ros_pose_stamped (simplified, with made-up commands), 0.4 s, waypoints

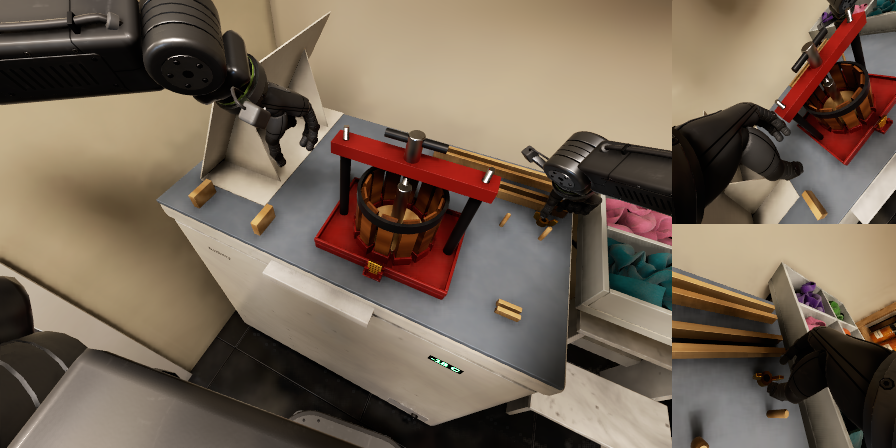R 653 -293 56, 0 1 -100, 63 -77 -1, 18, tips 12 18 104, 13 60 105, 5 36 63, -8 34 56, -18 33 50. L 455 189 253, 1 0 -100, -91 42 -1, 39, tips 13 -13 105, 20 -64 105, 5 -65 105, -9 -34 55, -18 -33 50. Base. Head 17 52. Camera 126 22 547, 58 18 -79, 29 -96 0
right_pose: {position: {x: 0.6529, y: -0.2935, z: 0.0565}, orientation: {x: -0.942, y: -0.337, z: -0.001, w: 0.004}}
right_gripper: {position: 0.0176}
right_thumb: {thumb_x: 0.0123, thumb_y: 0.0181, thumb_z: 0.1043}
right_index: {index_x: 0.0131, index_y: 0.0601, index_z: 0.1048}
right_middle: {middle_x: 0.0054, middle_y: 0.0364, middle_z: 0.0626}
right_ring: {ring_x: -0.0081, ring_y: 0.0339, ring_z: 0.0559}
right_little: {little_x: -0.0176, little_y: 0.0332, little_z: 0.0496}
left_pose: {position: {x: 0.4549, y: 0.1892, z: 0.2534}, orientation: {x: -0.537, y: 0.844, z: -0.003, w: 0.002}}
left_gripper: {position: 0.0388}
left_thumb: {thumb_x: 0.0129, thumb_y: -0.0133, thumb_z: 0.1046}
left_index: {index_x: 0.0195, index_y: -0.0645, index_z: 0.1052}
left_middle: {middle_x: 0.0049, middle_y: -0.0649, middle_z: 0.1052}
left_ring: {ring_x: -0.0085, ring_y: -0.0336, ring_z: 0.0554}
left_little: {little_x: -0.0183, little_y: -0.0327, little_z: 0.0503}
base: {forward: 0.0000, left: 0.0000, turn_left: 0.000}
head: {pan: 0.299, tilt: 0.913}

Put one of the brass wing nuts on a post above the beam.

right_pose: {position: {x: 0.6533, y: -0.2903, z: 0.0251}, orientation: {x: -0.930, y: -0.368, z: 0.000, w: -0.002}}
right_gripper: {position: 0.0178}
right_thumb: {thumb_x: 0.0121, thumb_y: 0.0182, thumb_z: 0.1043}
right_index: {index_x: 0.0131, index_y: 0.0602, index_z: 0.1049}
right_middle: {middle_x: 0.0050, middle_y: 0.0366, middle_z: 0.0623}
right_ring: {ring_x: -0.0082, ring_y: 0.0340, ring_z: 0.0553}
right_little: {little_x: -0.0177, little_y: 0.0328, little_z: 0.0488}
left_pose: {position: {x: 0.4550, y: 0.1894, z: 0.2535}, orientation: {x: -0.537, y: 0.844, z: -0.003, w: 0.002}}
left_gripper: {position: 0.0391}
left_thumb: {thumb_x: 0.0130, thumb_y: -0.0125, thumb_z: 0.1046}
left_index: {index_x: 0.0195, index_y: -0.0646, index_z: 0.1052}
left_middle: {middle_x: 0.0049, middle_y: -0.0654, middle_z: 0.1051}
left_ring: {ring_x: -0.0086, ring_y: -0.0337, ring_z: 0.0556}
left_little: {little_x: -0.0181, little_y: -0.0327, little_z: 0.0504}
head: {pan: 0.297, tilt: 0.913}
